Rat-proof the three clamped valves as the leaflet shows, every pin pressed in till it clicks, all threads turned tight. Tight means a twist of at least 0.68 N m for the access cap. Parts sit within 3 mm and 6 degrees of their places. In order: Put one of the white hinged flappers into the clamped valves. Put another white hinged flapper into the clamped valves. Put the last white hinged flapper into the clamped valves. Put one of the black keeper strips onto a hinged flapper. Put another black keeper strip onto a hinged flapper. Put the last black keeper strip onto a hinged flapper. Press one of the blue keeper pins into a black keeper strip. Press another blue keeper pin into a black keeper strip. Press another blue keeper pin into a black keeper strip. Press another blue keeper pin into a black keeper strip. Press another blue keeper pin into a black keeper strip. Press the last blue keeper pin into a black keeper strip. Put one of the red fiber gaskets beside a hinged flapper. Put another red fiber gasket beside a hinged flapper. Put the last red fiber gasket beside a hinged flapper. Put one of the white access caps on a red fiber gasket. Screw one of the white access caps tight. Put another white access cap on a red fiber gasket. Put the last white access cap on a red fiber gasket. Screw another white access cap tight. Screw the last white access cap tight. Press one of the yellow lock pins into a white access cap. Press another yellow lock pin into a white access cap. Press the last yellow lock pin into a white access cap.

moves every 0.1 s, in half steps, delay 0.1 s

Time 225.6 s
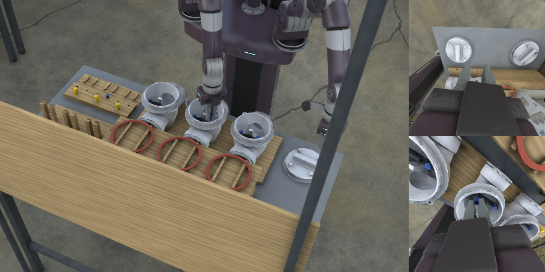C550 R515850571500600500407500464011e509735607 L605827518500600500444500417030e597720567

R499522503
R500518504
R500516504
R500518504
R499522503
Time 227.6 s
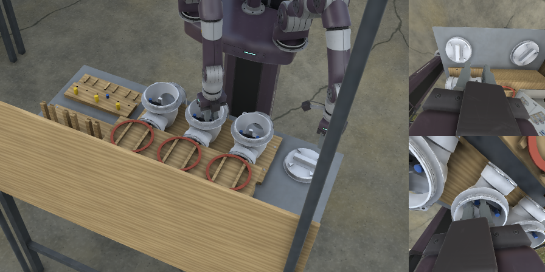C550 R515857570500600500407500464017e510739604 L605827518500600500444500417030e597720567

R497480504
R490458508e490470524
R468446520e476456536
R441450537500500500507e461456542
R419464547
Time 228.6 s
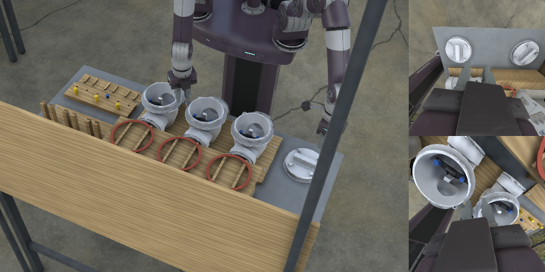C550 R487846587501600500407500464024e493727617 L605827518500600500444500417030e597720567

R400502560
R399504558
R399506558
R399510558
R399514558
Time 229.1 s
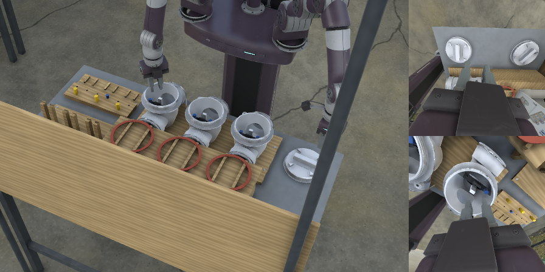C550 R458848602501600499407501464024e474727626 L605827518500600500444500417030e597720567

R402518559
R404522558
R403528556
R405534555
R406540554
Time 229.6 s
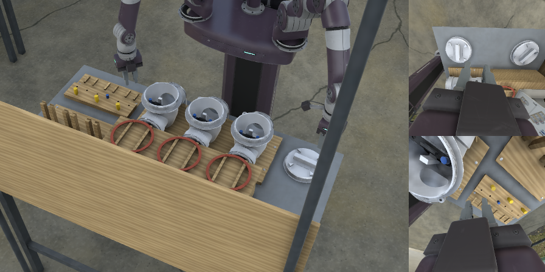C550 R433854617501600499407501464024e457734633 L605827518500600500444500417030e597720567

R408548553
R412554551
R422560545
R437566539499500503500
R457566526
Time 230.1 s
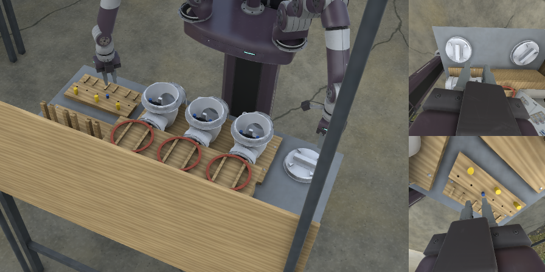C550 R413869628501600499407501464024e441749639 L605827518500600500444500417030e597720567

R476560515
R490548508
R497534504
hold
R501504502
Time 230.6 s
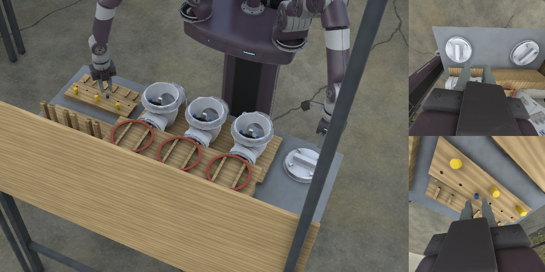C550 R409880630500600499407500464024e437760640 L605827518500600500444500417030e597720567

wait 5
R500498500
hold
hold
hold
R503512501
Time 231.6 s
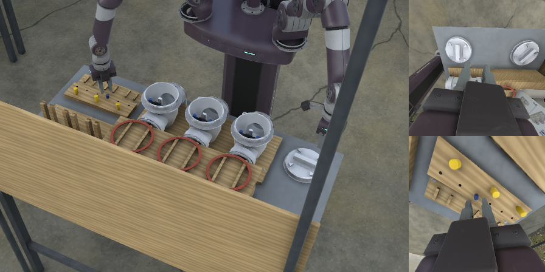C550 R409880630500600499407500464024e437760640 L605827518500600500444500417030e597720567

R504524503
R504530503502500499500
R501524502
R501514502
hold
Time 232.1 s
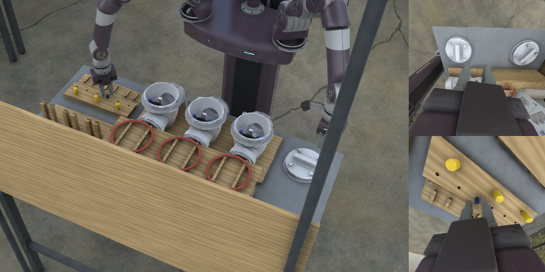C550 R409886630501600500407501464024e436765639 L605827518500600500444500417030e597720567

hold
R501498502498500501476
hold
hold
hold
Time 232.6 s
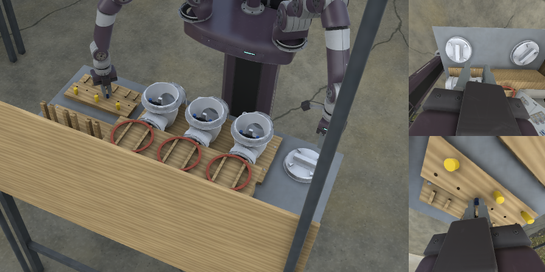C550 R409886630500600500407500464011e436765639 L605827518500600500444500417030e597720567

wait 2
R501482502
R502462499
R504440498
R510424497
R520412491
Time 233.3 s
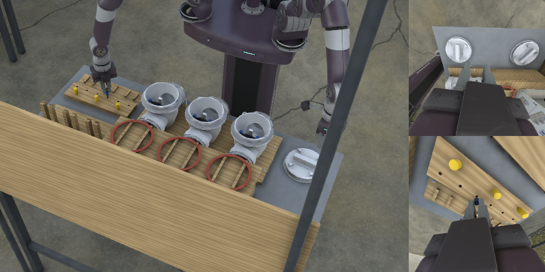C550 R409879630500600500407499464011e437759640 L605827518500600500444500417030e597720567

R532404483
R543406474
R553414468
R564422462501500497500
R570432457
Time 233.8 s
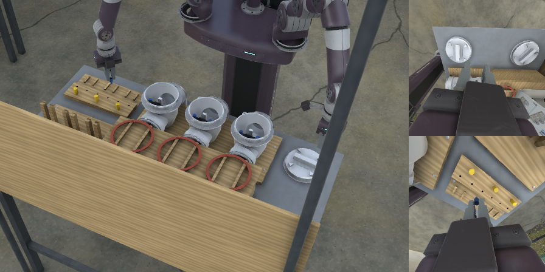C550 R418856624499600500407499464011e449738638 L605827518500600500444500417030e597720567

R577442453
R582452450
R587462447e566468482
R589470446e563476481
R589480446501500497500e556482478
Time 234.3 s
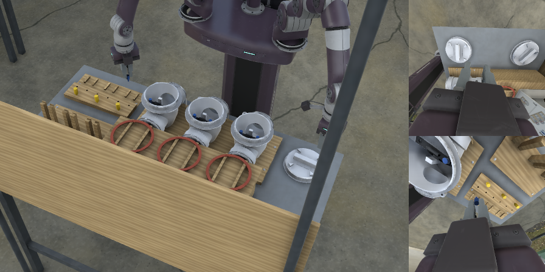C550 R440841610499600500407499464011e469724633 L605827518500600500444500417030e596721567

R591486445e552488474
R591496445499500498500e548494471
R589502446e545500470
R582512450e536508466
R569522460e529520466 Le500498500
